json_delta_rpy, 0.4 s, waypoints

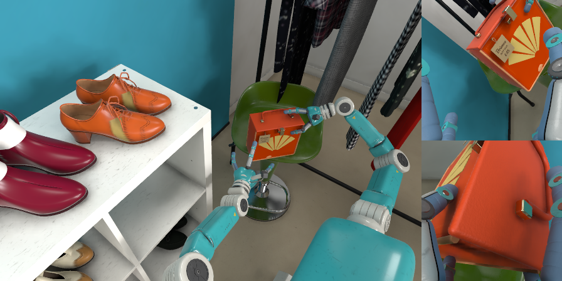R 493 -528 56, 73 49 -48, 60 -80 9, 88, tips 0 -53 124, 75 0 122, 0 48 124, -77 0 121. L 507 -229 88, 28 -95 -10, -96 -28 0, 126, tips 0 73 123, 94 0 111, 0 -73 123, -92 0 112. Camera 237 348 898, 42 -52 -75, -79 -62 -1

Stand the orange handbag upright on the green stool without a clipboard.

{"right": {"position": {"x": -5.2, "y": -21.4, "z": 0.6}, "rotation": {"roll": 0.3, "pitch": -0.2, "yaw": -12.7}, "grip": 0.58, "thumb": {"thumb_x": 0.0, "thumb_y": 29.2, "thumb_z": -5.1}, "index": {"index_x": -0.3, "index_y": 0.0, "index_z": 0.1}, "middle": {"middle_x": 0.0, "middle_y": -38.5, "middle_z": -10.6}, "ring": {"ring_x": 1.3, "ring_y": 0.0, "ring_z": 0.6}}, "left": {"position": {"x": -16.7, "y": 38.6, "z": 17.4}, "rotation": {"roll": 5.5, "pitch": 1.3, "yaw": 1.7}, "thumb": {"thumb_x": 0.0, "thumb_y": -0.1, "thumb_z": 0.0}, "index": {"index_x": 3.0, "index_y": 0.0, "index_z": -2.9}, "middle": {"middle_x": 0.0, "middle_y": 0.1, "middle_z": 0.1}, "ring": {"ring_x": -2.4, "ring_y": 0.0, "ring_z": -2.3}}}
